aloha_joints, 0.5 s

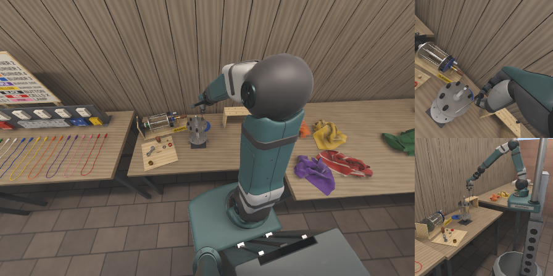R joints -1 11 121 8 5, 574 28 379, 5 6 -100, 100 -5 5, 2, tips 16 35 124, 16 58 125, 6 45 63. Torso joints 704. Camera 9 154 926, 56 -15 -82, -26 -96 0
[-0.020, 0.200, 2.115, 0.132, 0.093, 0.02, 0.016, 0.035, 0.124, 0.016, 0.058, 0.125, 0.006, 0.045, 0.063, 0.704]

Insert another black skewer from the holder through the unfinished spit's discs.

[-0.019, 0.381, 2.170, -0.105, 0.092, 0.00, 0.017, 0.046, 0.121, 0.018, 0.047, 0.122, 0.006, 0.045, 0.063, 0.704]
